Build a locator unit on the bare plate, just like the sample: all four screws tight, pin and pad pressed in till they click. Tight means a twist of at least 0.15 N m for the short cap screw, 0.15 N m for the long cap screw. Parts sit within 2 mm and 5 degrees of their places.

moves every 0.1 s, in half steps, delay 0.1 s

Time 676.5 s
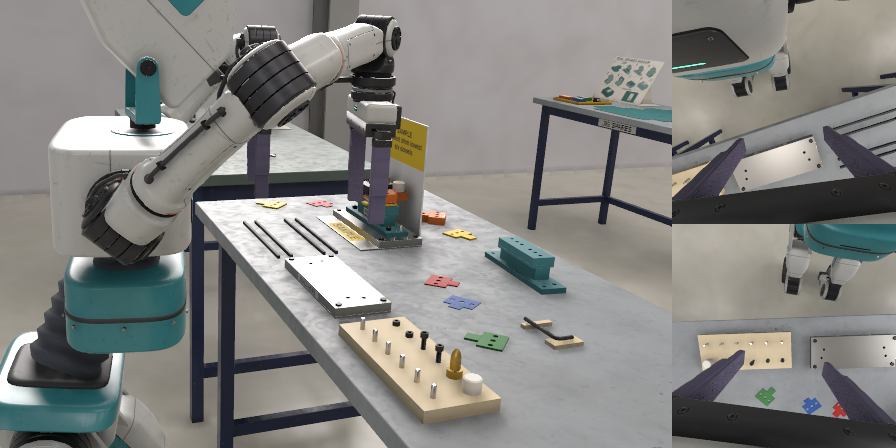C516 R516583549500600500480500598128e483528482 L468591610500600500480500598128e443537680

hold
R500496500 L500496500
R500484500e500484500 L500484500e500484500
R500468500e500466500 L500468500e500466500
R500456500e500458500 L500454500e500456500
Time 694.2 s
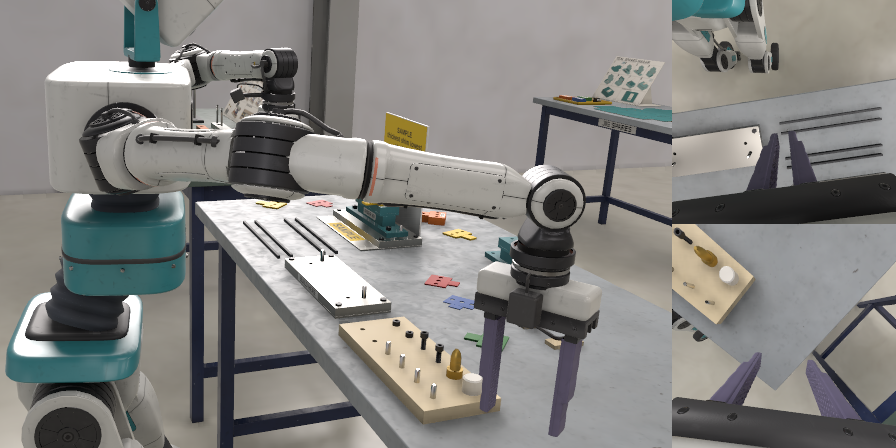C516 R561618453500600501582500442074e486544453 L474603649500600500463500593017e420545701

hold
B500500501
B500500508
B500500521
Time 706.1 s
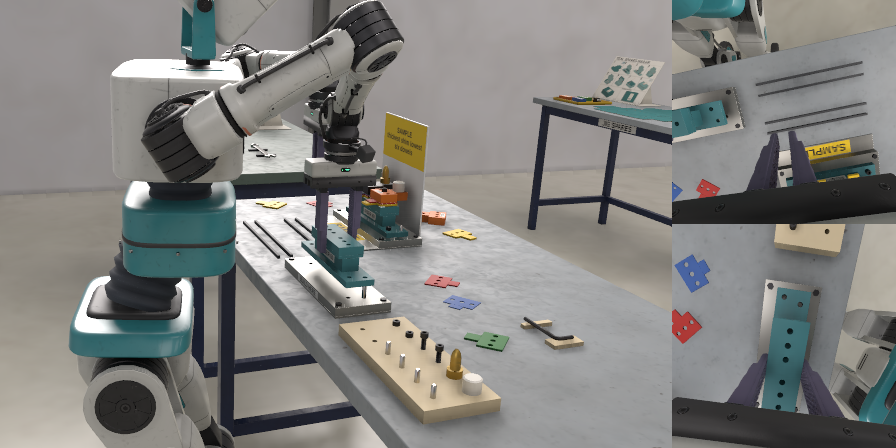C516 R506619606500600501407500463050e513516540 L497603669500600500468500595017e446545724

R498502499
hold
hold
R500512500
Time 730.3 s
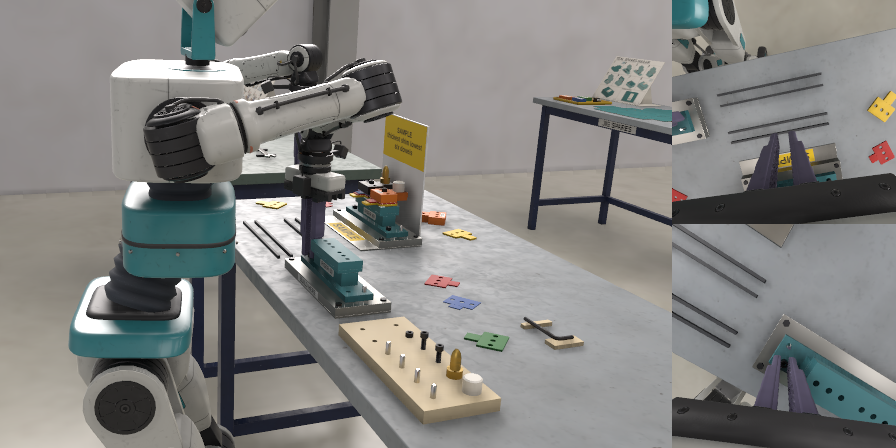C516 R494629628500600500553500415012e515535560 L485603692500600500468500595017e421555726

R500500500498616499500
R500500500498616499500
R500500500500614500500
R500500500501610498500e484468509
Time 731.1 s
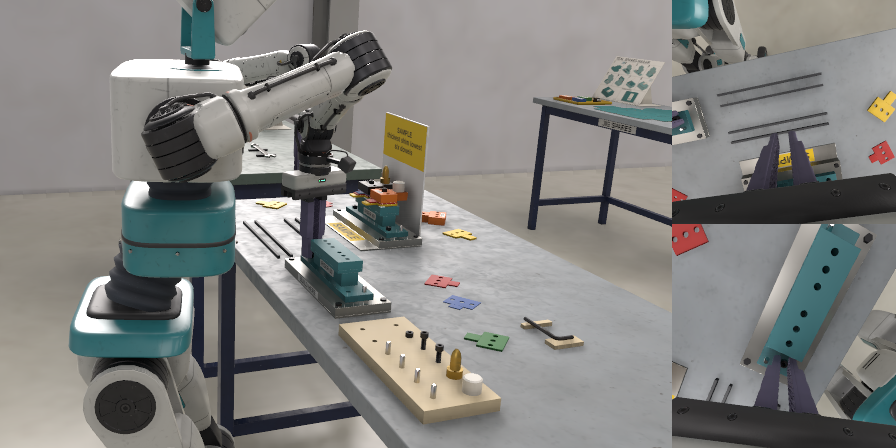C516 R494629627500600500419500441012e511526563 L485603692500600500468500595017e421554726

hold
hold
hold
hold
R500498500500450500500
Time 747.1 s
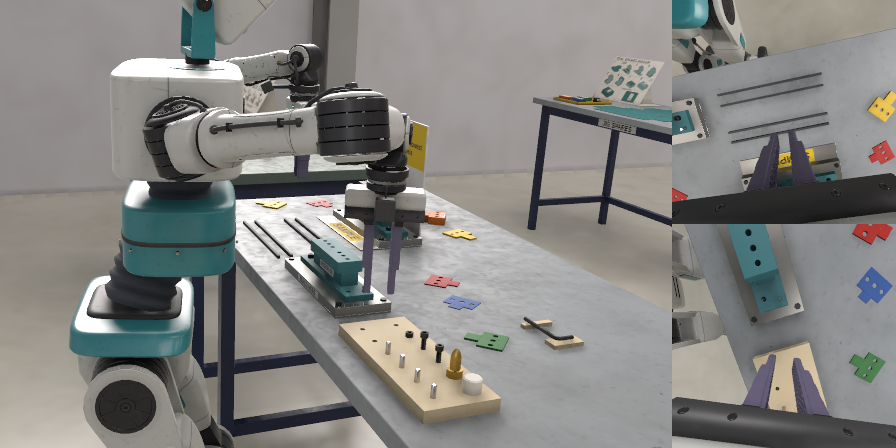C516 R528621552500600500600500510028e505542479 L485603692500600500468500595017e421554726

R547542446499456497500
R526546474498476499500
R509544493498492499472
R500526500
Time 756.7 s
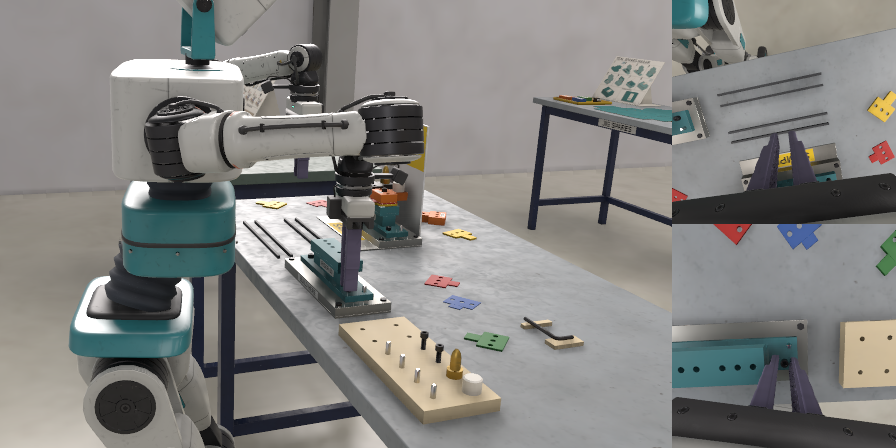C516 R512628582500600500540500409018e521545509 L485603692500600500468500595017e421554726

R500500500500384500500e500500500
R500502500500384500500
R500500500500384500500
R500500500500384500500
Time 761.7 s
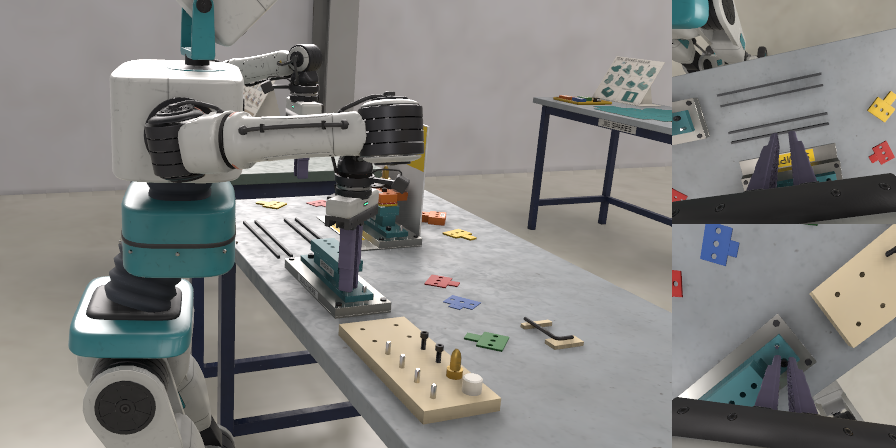C516 R512629582500600500438500422011e521544510 L485603692500600500468500595017e421555726

R502500501501598498510e499492502
R502500501500564500506
R502500501500530500500
R500500500500512500500
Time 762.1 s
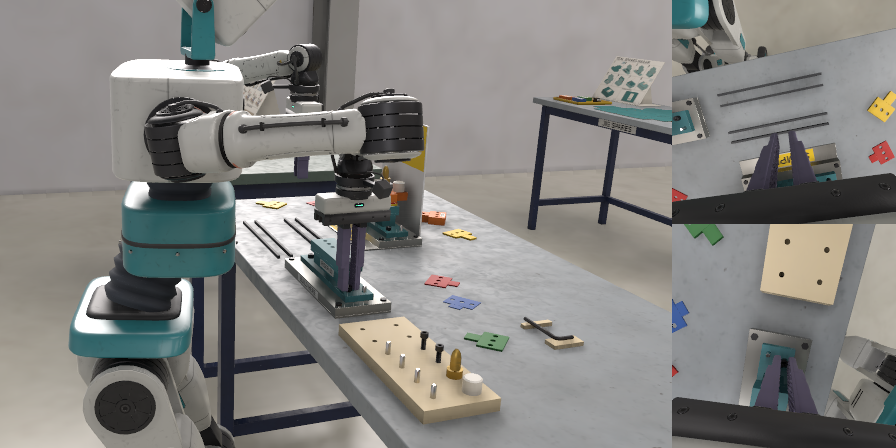C516 R512629582500600500407500462011e521543510 L485603692500600500468500595017e421554726

hold
hold
R500500500
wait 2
R500500500500450500500
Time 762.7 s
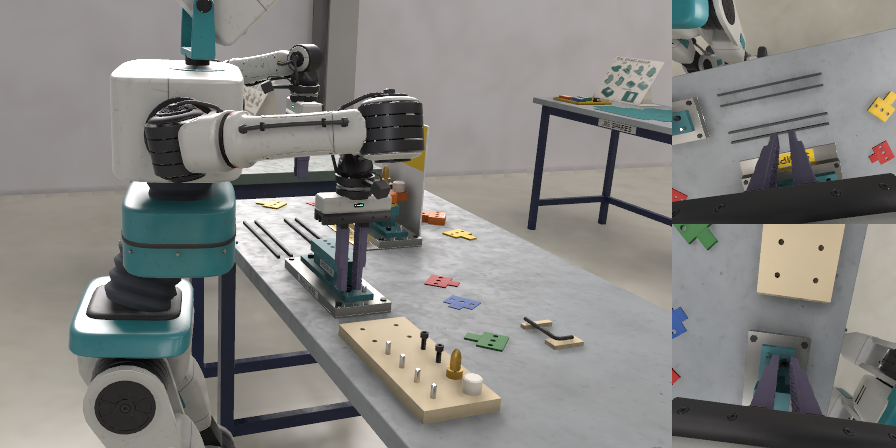C516 R513629582500600500407500463017e521543510 L485603692500600500468500595017e421554726

R500500500500400500500
R500502500500384500500e500498500
R501502498500384500500
R500500500500384500500
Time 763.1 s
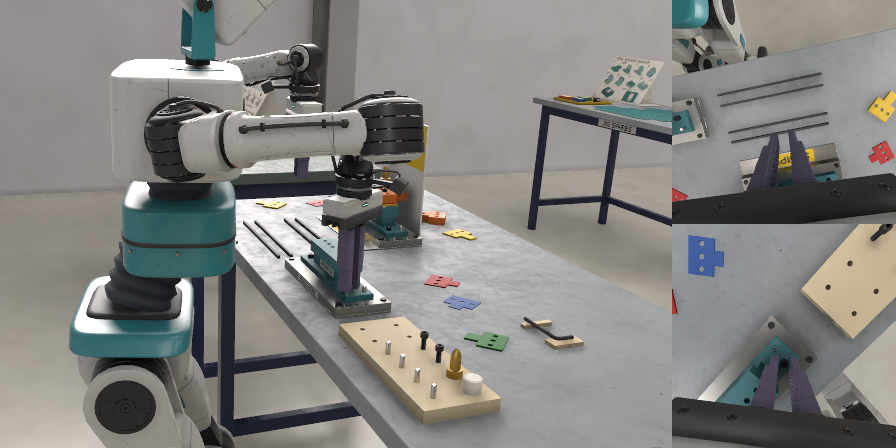C516 R513629582500600500464500407017e521544510 L485603692500600500468500595017e421554726

R500500500500384500500
R500500500500384500500
R500500500500384500500
R500500500500384500500e500500500
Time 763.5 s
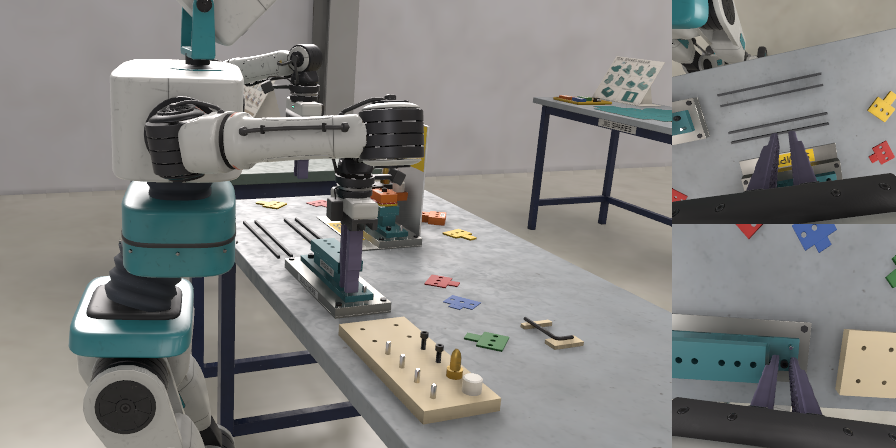C516 R513629582500600500550500414017e521546509 L485603692500600500468500595017e421554726

R500500500500384500500
R500500500500384500500
R500500500500384500500
R500500500500384500500e499496502
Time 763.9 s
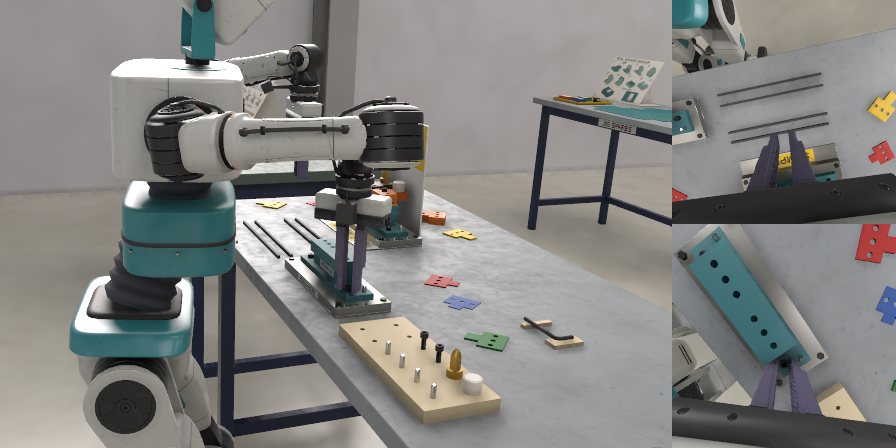C516 R513629582500600500599500486017e521546509 L485603692500600500468500595017e421554726

R500500500500384500500
R500500500500384500500
R498500499500384500500
R500500500500384500500
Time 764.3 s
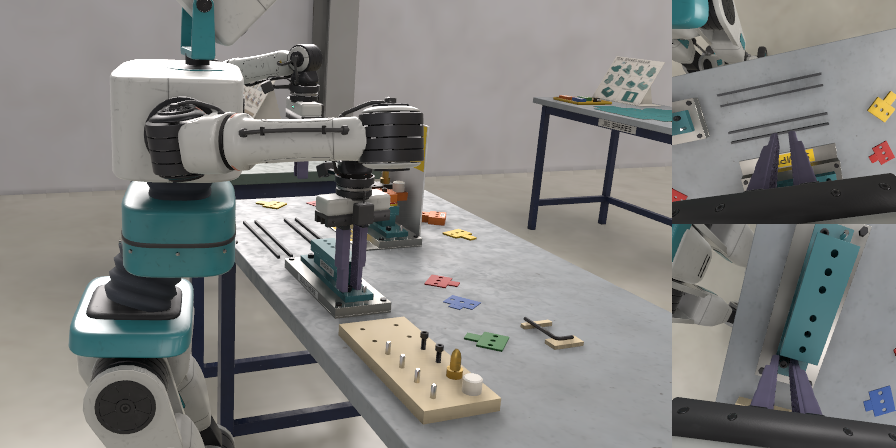C516 R512629582500600500573500568017e521547509 L485603692500600500468500595017e421554726

R500500500498384499500e501500503
R500500500498384499500
R500500500500384500500
R501500498499384502500
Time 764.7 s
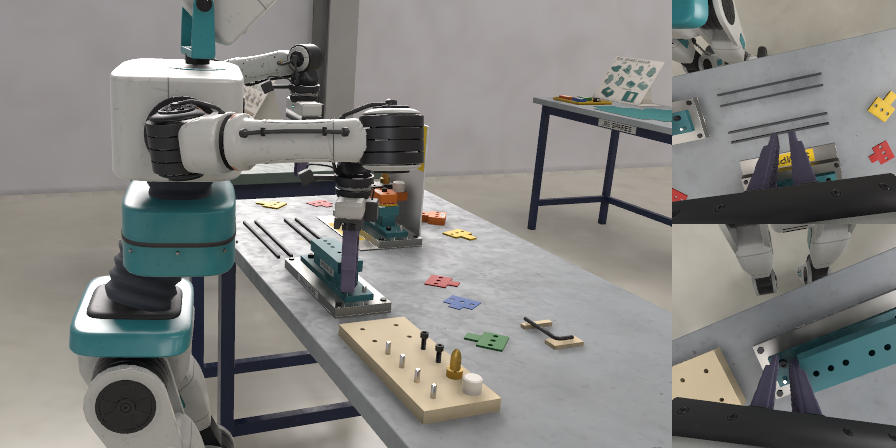C516 R512629582500600500492500600017e521547509 L485603692500600500468500595017e421554726

R501500498498384499500e500494500
R500500500500384500500
R499500502500384500500
R500500500500390500500
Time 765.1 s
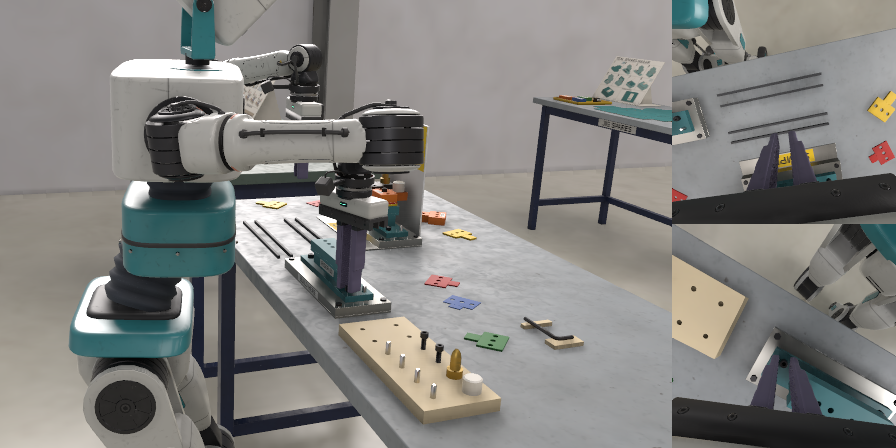C516 R512629582500600500417500556017e521547509 L485603692500600500468500595017e421554726

R500500500498402499482
R500500500498436499500
R500500500500470500500
hold
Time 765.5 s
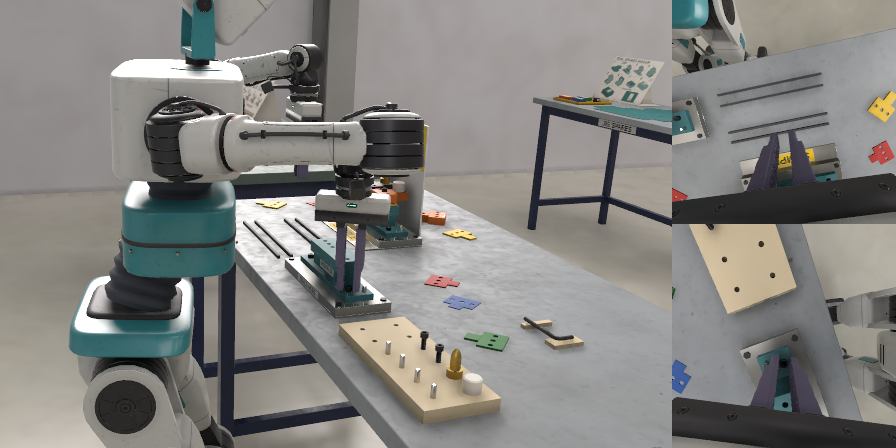C516 R512629582500600500400500508012e522548509 L485603692500600500468500595017e421554726

R500500500501498498500
hold
R500500500500500500500
hold
hold
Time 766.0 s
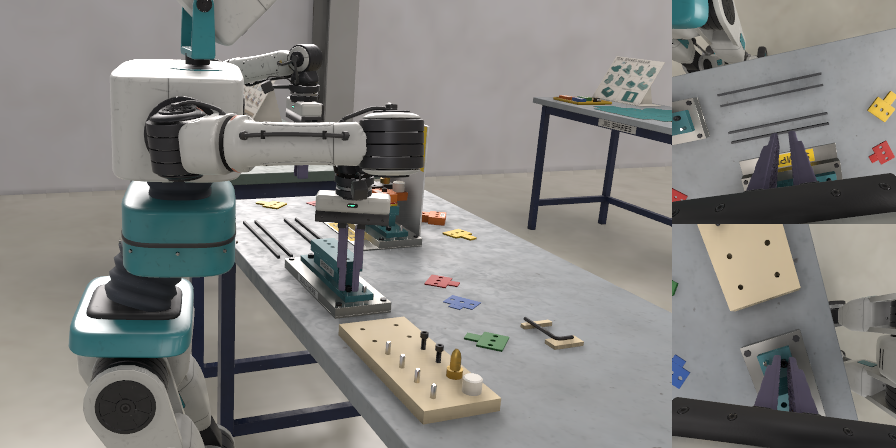C516 R512629582500600500400500507012e522548509 L485603692500600500468500595017e421554726

R500500500500550500500e500494500
R500500500500600500500
R500500500500614500500
R500500500500616500500e500496500
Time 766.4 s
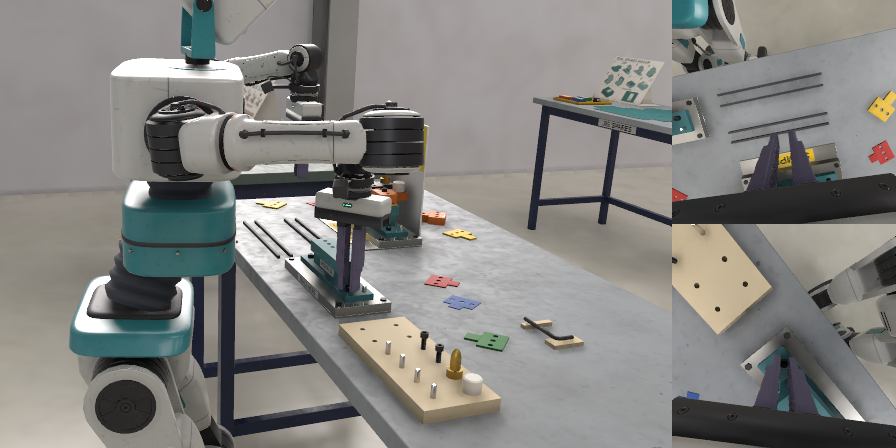C516 R513629582500600500422500562012e522548509 L485603692500600500468500595017e421554726

R500500500502616501500
R500500500502616501500
R500500500500616500500e500496500
R500500500500616500500
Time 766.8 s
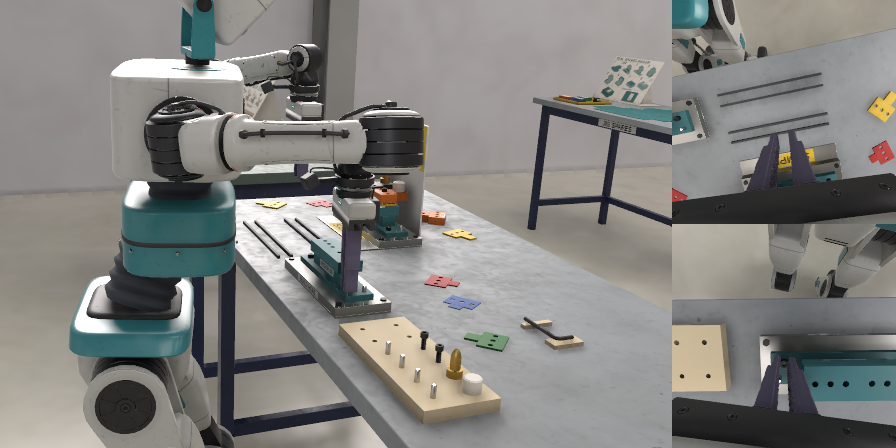C516 R513629582500600500500500600012e521547509 L485603692500600500468500595017e421554726

R500500500500616500500
R500500500500616500500e500496500
R499500502502616501500
R499500502502616501500
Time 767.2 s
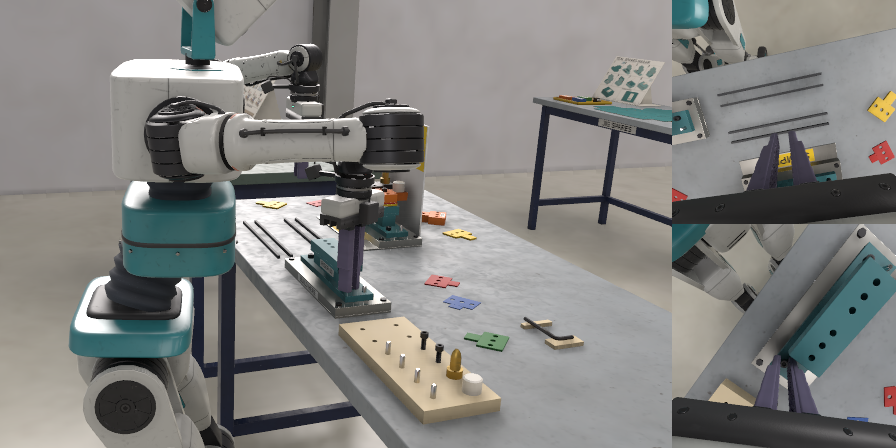C516 R512629582500600500578500563012e521547509 L485603692500600500468500595017e421554726

R499500502500616500500e500494500
R499500502500616500500
R499500502500616500500
R499500502501618498500
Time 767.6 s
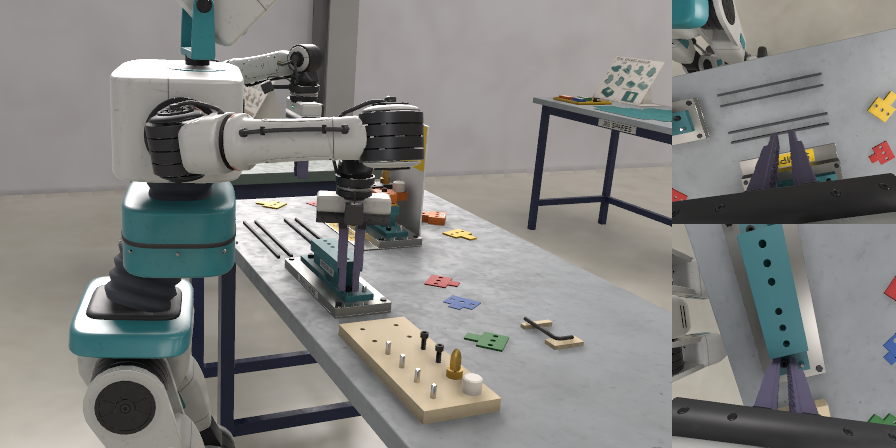C516 R512629582500600500598500478012e521546509 L485603692500600500468500595017e421555726

R499500502501616498500e500494500
R501500503502616501500
R501500503499618502500
R501500503498618499500e501492503
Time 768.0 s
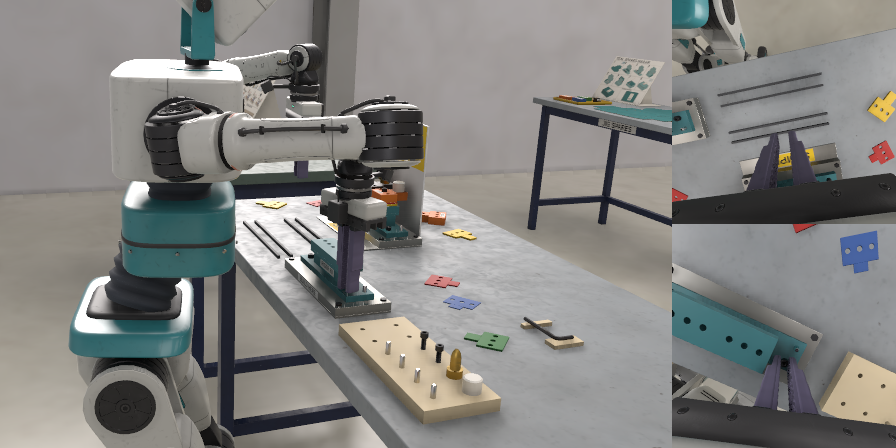C516 R512629582499600500544500410012e521546509 L485603692500600500468500595017e421554726

R504500501501616498500
R502500501501616498500
R504500501495620502500
R504500500495616502500e502488512
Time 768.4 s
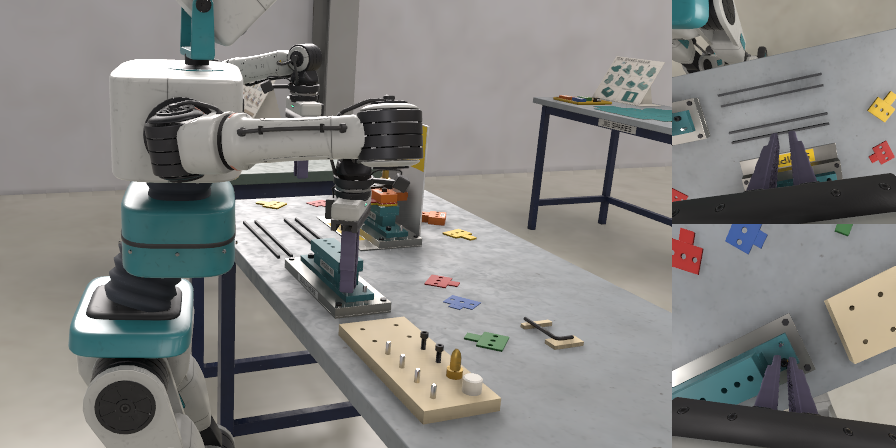C516 R512629582500600501457501410012e521545509 L485603692500600500468500595017e421554726

R504500500498612499500
R503500499498598499510
R503500499498564499506
R503500499500530500500
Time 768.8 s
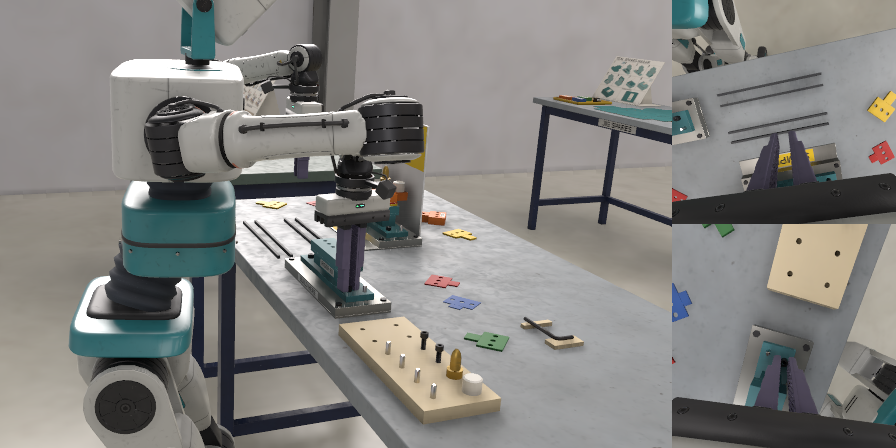C516 R512629583500600500409500459012e521544510 L485603692500600500468500595017e421554726

R503500499500512500500
hold
hold
hold
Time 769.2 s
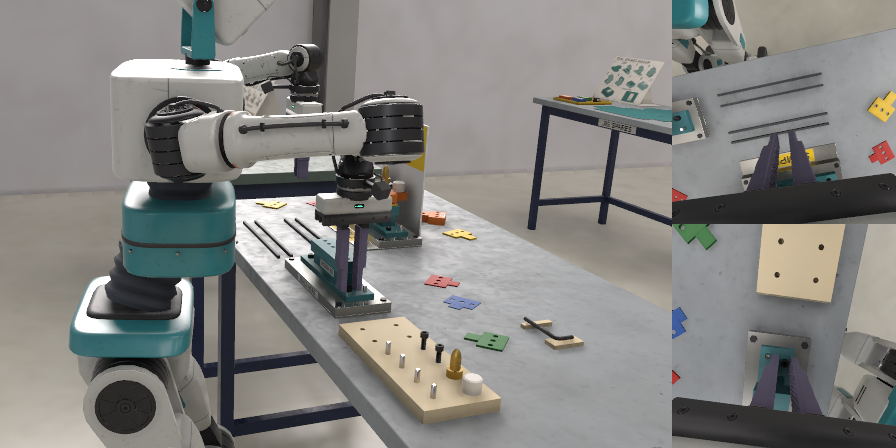C516 R513629582500600500407500464018e521544510 L485603692500600500468500595017e421554726

hold
R500500500500450500500
R500500500500400500500
R500500500500384500500e500500500
R501500498500384500500
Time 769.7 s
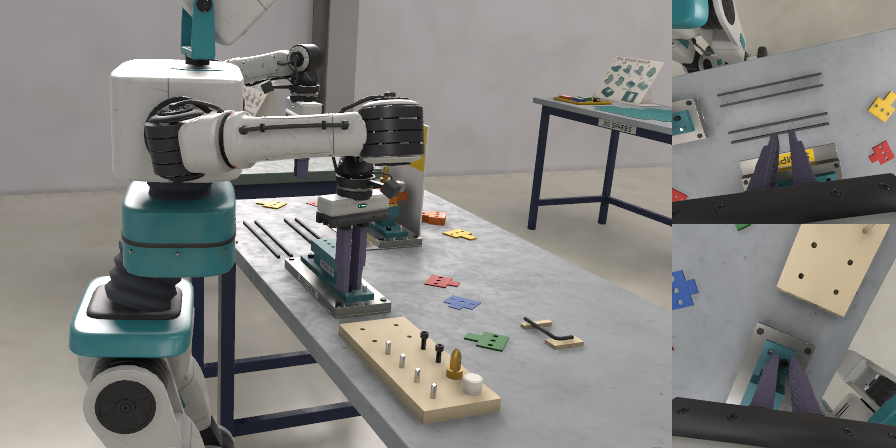C516 R513629582500600500435500424018e521544510 L485603692500600500468500595017e421554726

R498500499501384498500
R495500502500382500500
R492500503500382500500e500500504
R494500504500384500500
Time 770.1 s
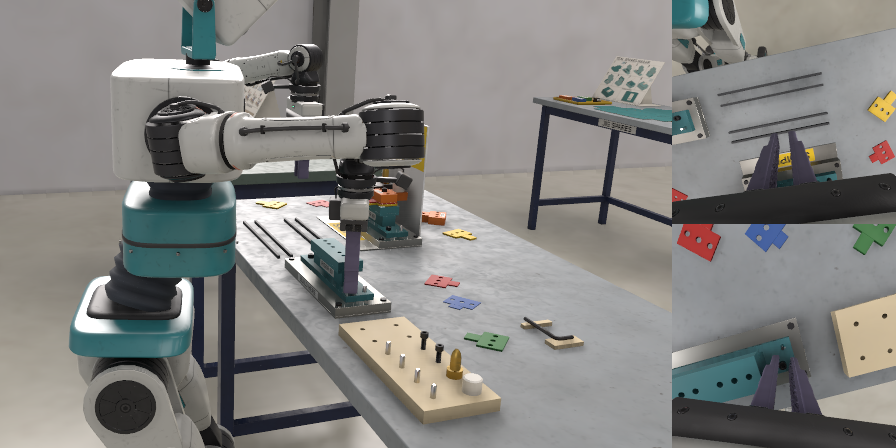C516 R513629582500600500519500402017e521545509 L485603692500600500468500595017e421554726

R497500501500384500500
R498502499500384500500
R500500500500384500500
R498500499498384499500e500498504
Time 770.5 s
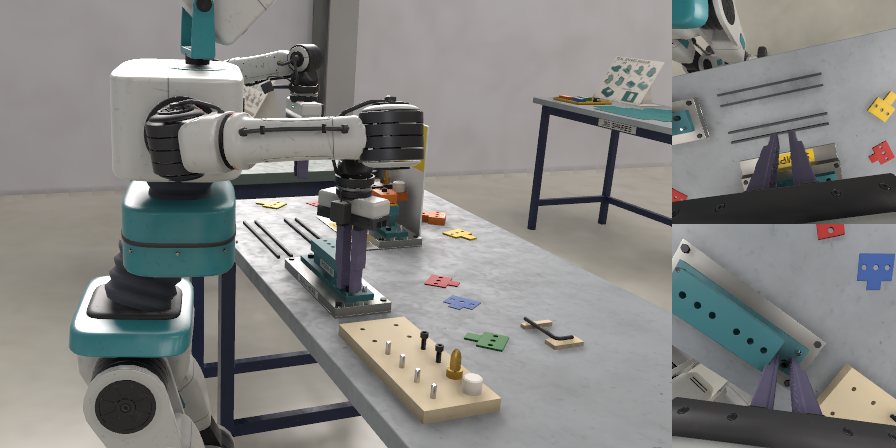C516 R512629582500600500589500454018e521546509 L485603692500600500468500595017e421554726

R500500500498384499500
R500500500500382500500
R500500500500384500500
R501500498500384500500e499498497
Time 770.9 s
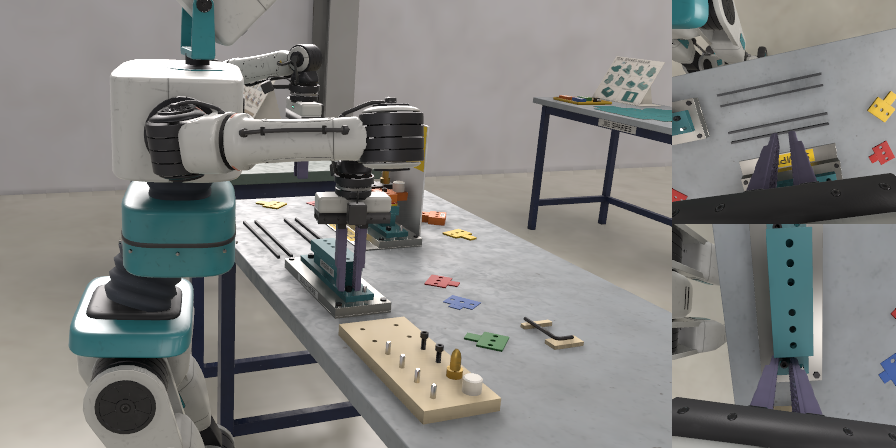C516 R512629582500600500591500541018e521547509 L485603692500600500468500595017e421554726

R500500500500384500500
R500500500500384500500
R500500500498384499500
R500500500498384499500e501500503
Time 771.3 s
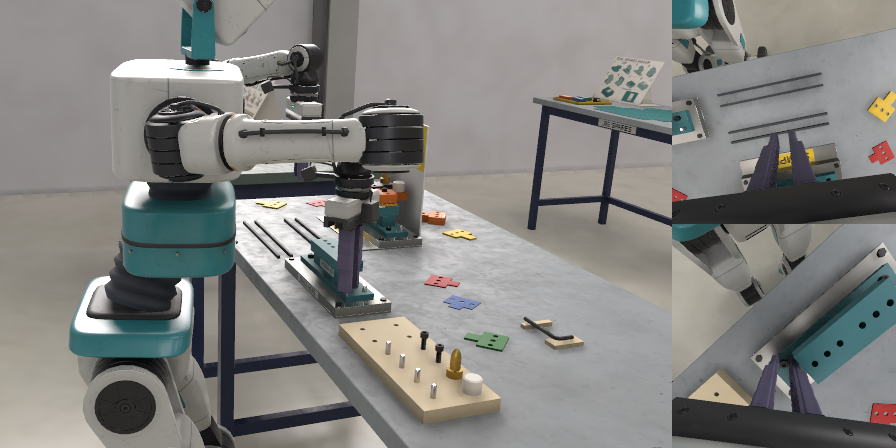C516 R512629582500600500525499597018e521547509 L485603692500600500468500595017e421554726

R500500500499384502500
R500502500500384500500
R500502500500384500500e500496500
R500500500498384499500
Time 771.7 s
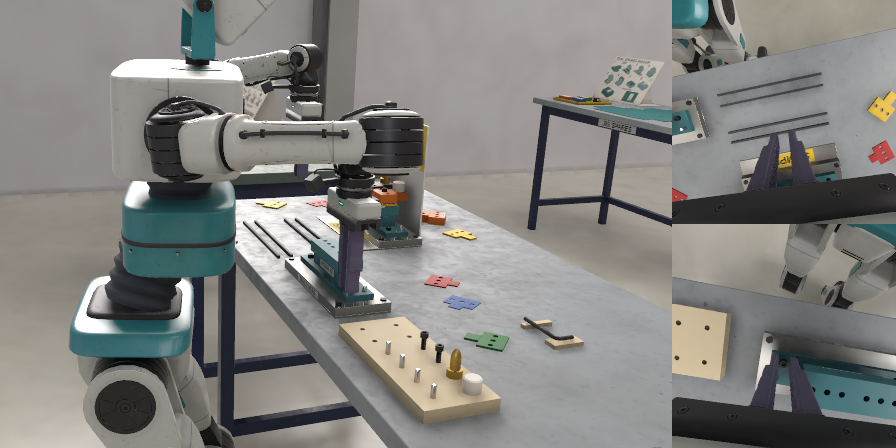C516 R512629582500600501440499580018e521547509 L485603692500600500468500595017e421554726

R500500500498390499500
R500500500500402500482
R501500498500436500500
R501500498500470500500
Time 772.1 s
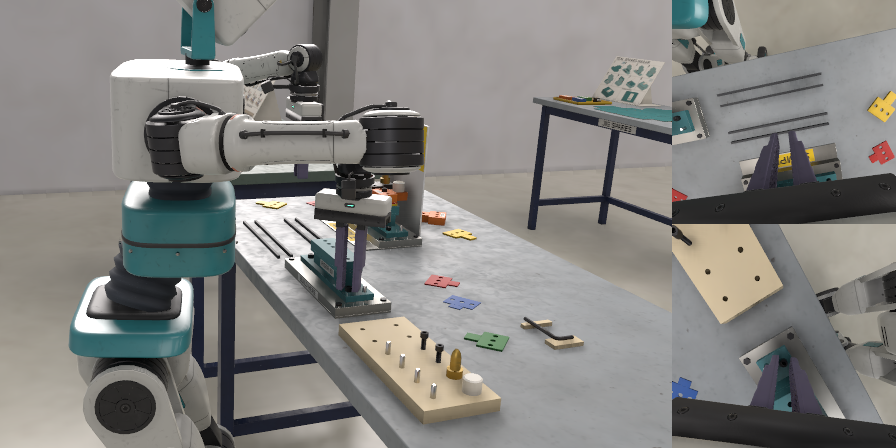C516 R512629582500600500401500515018e521548509 L485603692500600500468500595017e421554726

hold
R499500502500498500500
hold
hold
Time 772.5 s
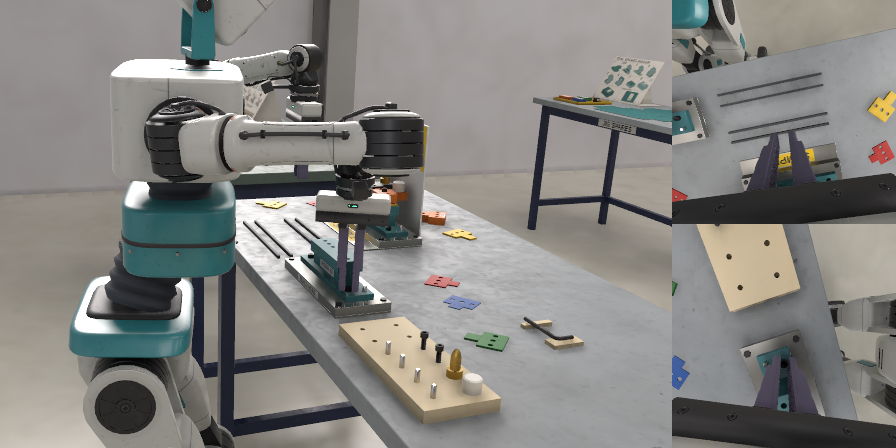C516 R512629582500600500400500507012e522548509 L485603692500600500468500595017e421554726

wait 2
R499500502501550498500
R499500502501600498500e500494500
R499500502500614500500
R499500502502616501500
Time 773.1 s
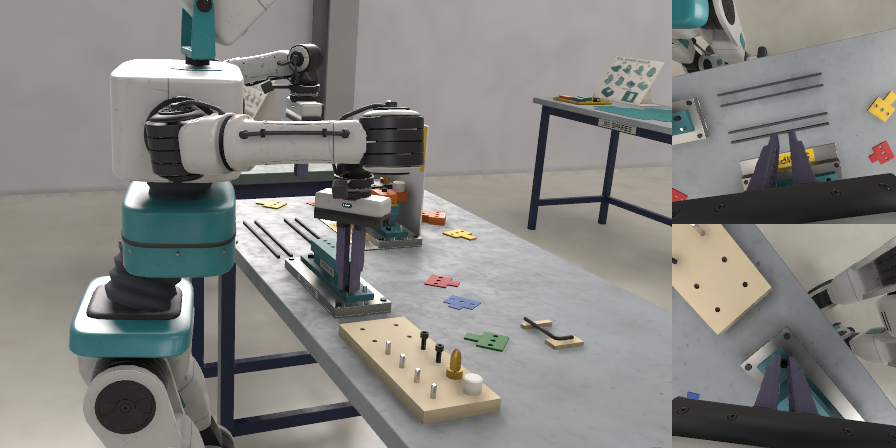C516 R512629582501600500421500562012e521547508 L485603692500600500468500595017e421554726

R501500503499618502500e500494504
R501500503500616500500
R504500501500616500500
R504500501502616501500
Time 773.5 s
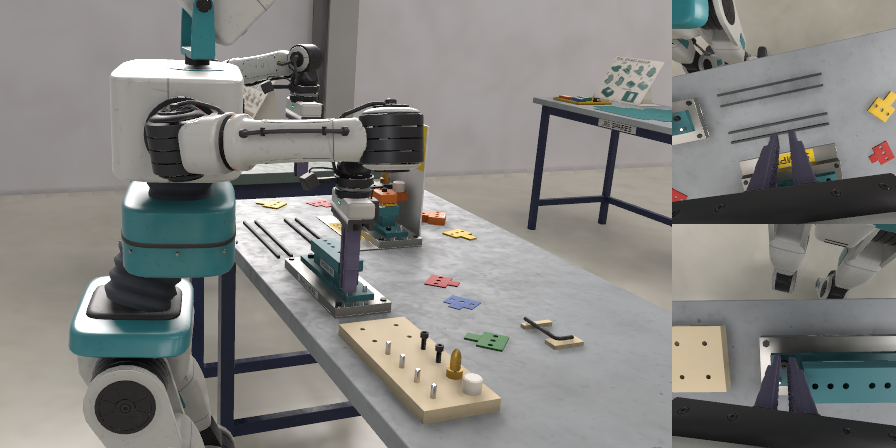C516 R512629582500600502498498600012e521547508 L485603692500600500468500595017e421554726

R502500501497620501500
R502500501496618500500e502490512
R503500499498618499500
R503500499500618500500
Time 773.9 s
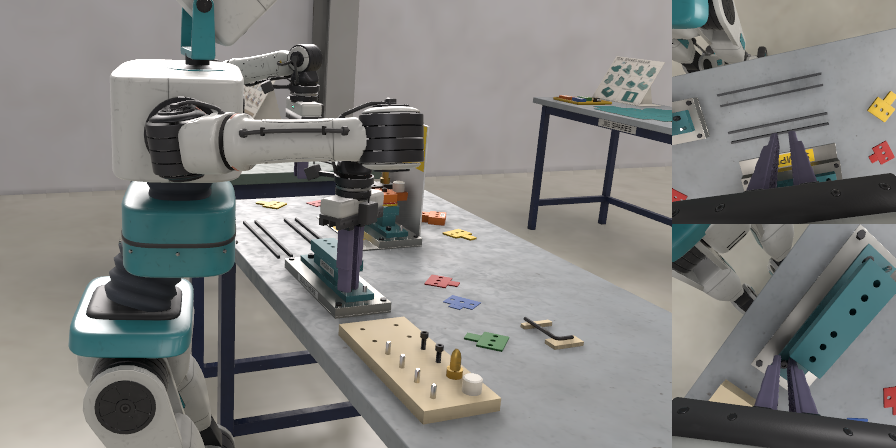C516 R512629582500600500578500563012e521546509 L485603692500600500468500595017e421554726

R503500499500616500500
R501500498500616500500
R501500498500616500500e499494502
R501500498500616500500
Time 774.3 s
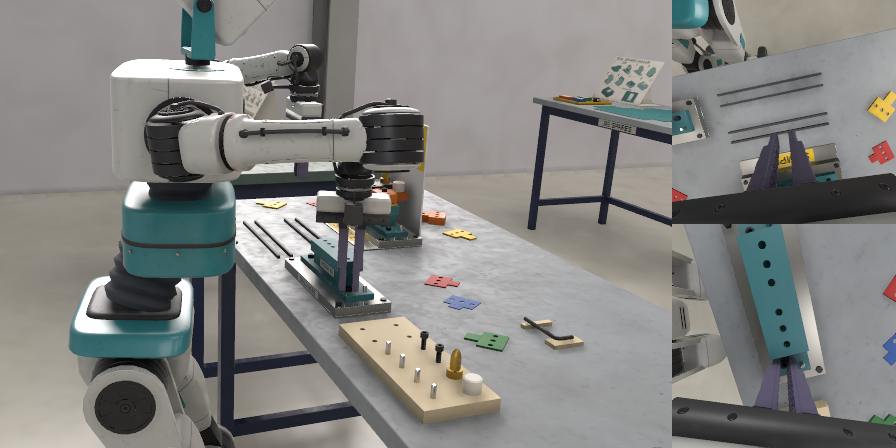C516 R513629583500600500598500478012e521546509 L485603692500600500468500595017e421554726

R499500497500616500500
R500500500500618500500e500494506
R500500500497618501500
R500500500500616500500
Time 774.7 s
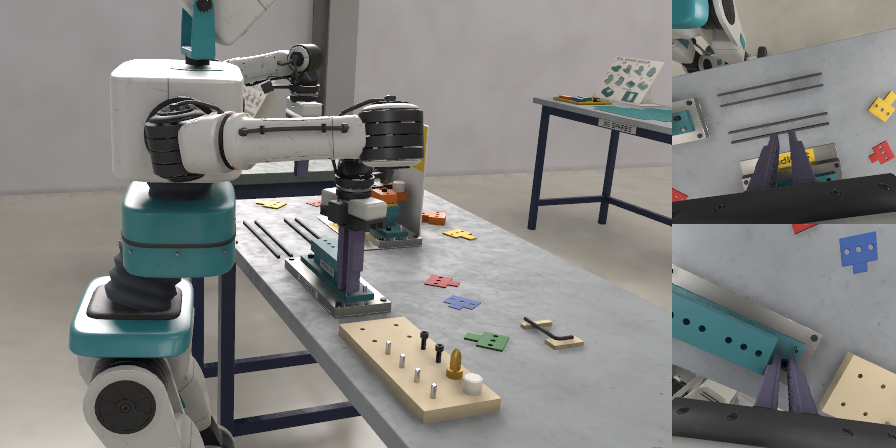C516 R512629582500600500543500410012e521545509 L485603692500600500468500595017e421554726

R500500500500616500500
R500500500500616500500e500492506
R500500500500616500500
R500498500497616501500
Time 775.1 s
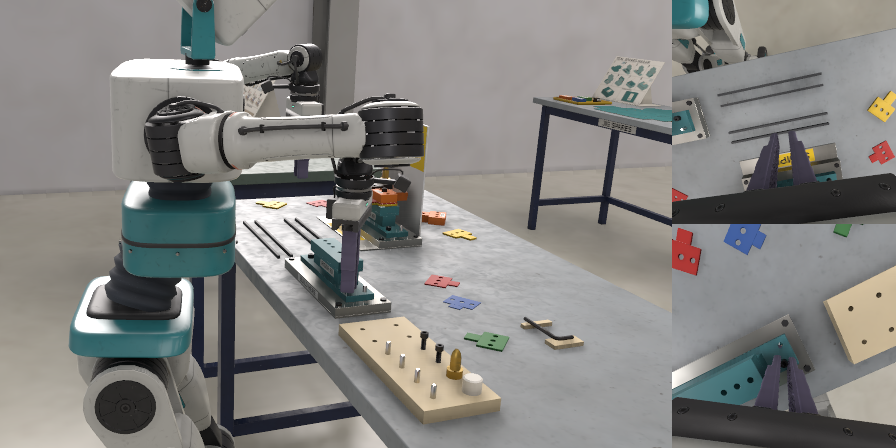C516 R512629582500600500457500410012e521544509 L485603692500600500468500595017e421554726

R500498500500610500500
R500498500500598500510
R500498500500564500506
R500498500500530500500
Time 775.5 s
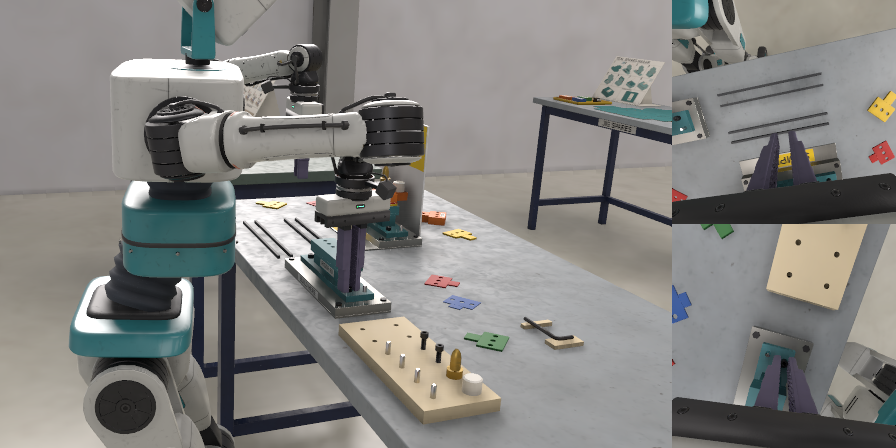C516 R512629582500600500409500459013e521545510 L485603692500600500468500595017e421554726

R500498500500510500500
R500500500500502500500
hold
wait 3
R500500500500452500500e499494502
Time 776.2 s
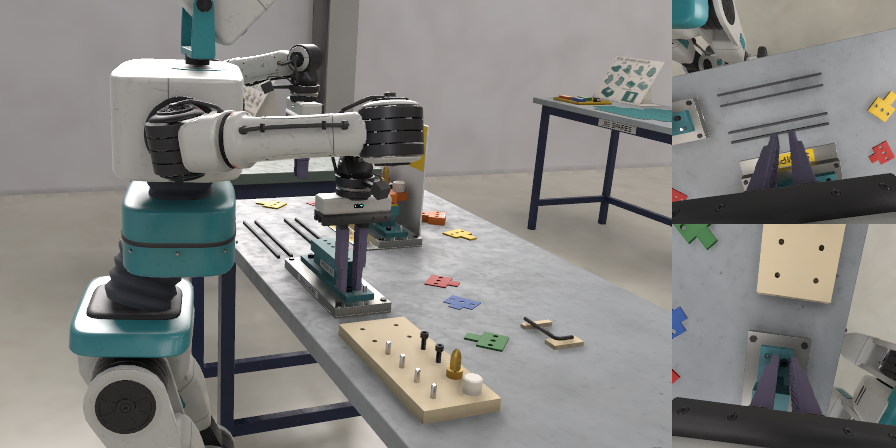C516 R512629582500600500407500463018e521544510 L485603692500600500468500595017e421554726

R500500500500404500500
R500500500500390500500
R500500500500388500500
R500500500500388500500
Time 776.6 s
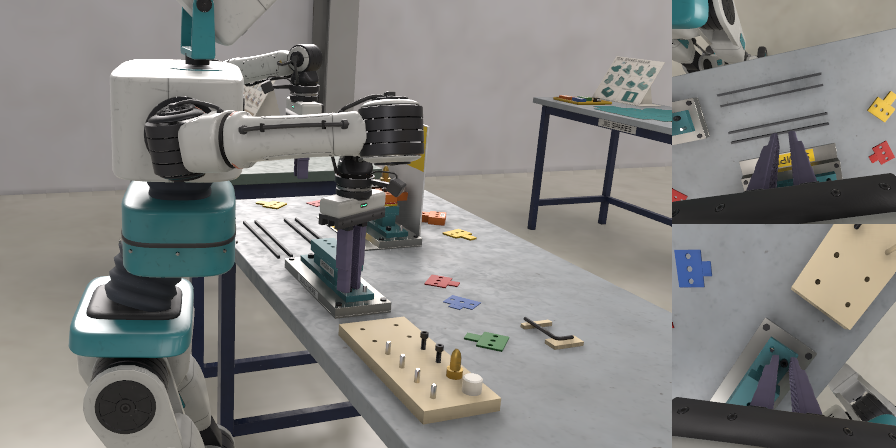C516 R513629582500600500451500413018e521545509 L485603692500600500468500595017e421554726

R497500503500388500500e500496500
R494500504500388500500
R494500504500388500500
R497500501500388500500
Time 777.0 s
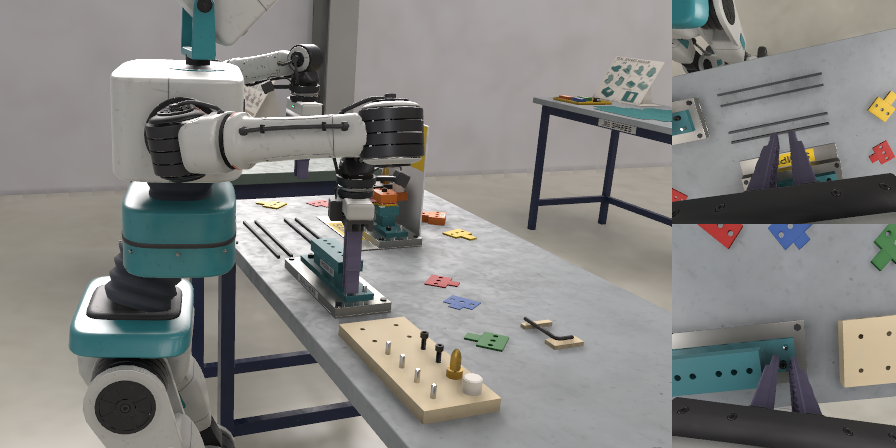C516 R513629582500600500535500406017e521545509 L485603692500600500468500595017e421554726

R498502499498388499500
R500502500500388500500e500498500
R498502499500388500500
R499502497500388500500
